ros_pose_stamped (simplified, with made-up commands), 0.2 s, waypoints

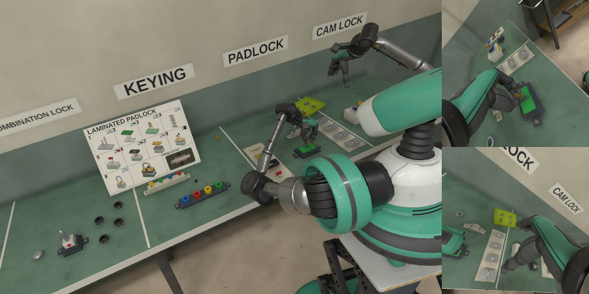R 561 -109 1164, 0 0 -100, 100 0 0, 96, tips 15 -12 123, 21 106 124, 4 106 125, -13 107 122, -28 104 102. L 513 26 929, 3 -3 -100, -20 98 -4, 5, tips 15 -36 124, 24 -56 125, 6 -57 125, -10 -43 56, -22 -41 51. Camera -357 510 1701, 78 -9 -62, -22 -97 -13
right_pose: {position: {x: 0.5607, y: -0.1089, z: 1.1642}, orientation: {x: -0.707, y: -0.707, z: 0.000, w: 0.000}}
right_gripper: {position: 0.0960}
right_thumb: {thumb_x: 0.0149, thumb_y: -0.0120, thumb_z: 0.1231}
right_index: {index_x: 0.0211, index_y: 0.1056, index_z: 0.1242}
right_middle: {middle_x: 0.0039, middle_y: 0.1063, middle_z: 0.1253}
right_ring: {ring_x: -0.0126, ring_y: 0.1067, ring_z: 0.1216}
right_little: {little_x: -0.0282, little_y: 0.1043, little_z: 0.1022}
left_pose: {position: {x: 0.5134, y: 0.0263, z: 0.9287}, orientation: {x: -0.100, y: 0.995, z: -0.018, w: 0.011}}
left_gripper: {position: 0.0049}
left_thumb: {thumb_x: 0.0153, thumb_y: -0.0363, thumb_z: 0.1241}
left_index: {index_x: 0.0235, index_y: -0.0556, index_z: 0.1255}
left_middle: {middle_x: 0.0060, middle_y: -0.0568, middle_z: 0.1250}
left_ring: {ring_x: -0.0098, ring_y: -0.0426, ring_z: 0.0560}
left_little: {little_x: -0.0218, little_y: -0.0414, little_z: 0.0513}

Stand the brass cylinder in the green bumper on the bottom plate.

right_pose: {position: {x: 0.5608, y: -0.1090, z: 1.1641}, orientation: {x: -0.707, y: -0.707, z: 0.000, w: 0.000}}
left_pose: {position: {x: 0.5137, y: 0.0263, z: 0.9165}, orientation: {x: -0.100, y: 0.995, z: -0.018, w: 0.012}}
left_gripper: {position: 0.0000}
left_thumb: {thumb_x: 0.0158, thumb_y: -0.0445, thumb_z: 0.1217}
left_index: {index_x: 0.0225, index_y: -0.0507, index_z: 0.1237}
left_middle: {middle_x: 0.0059, middle_y: -0.0520, middle_z: 0.1230}
left_ring: {ring_x: -0.0099, ring_y: -0.0428, ring_z: 0.0557}
left_little: {little_x: -0.0214, little_y: -0.0414, little_z: 0.0514}
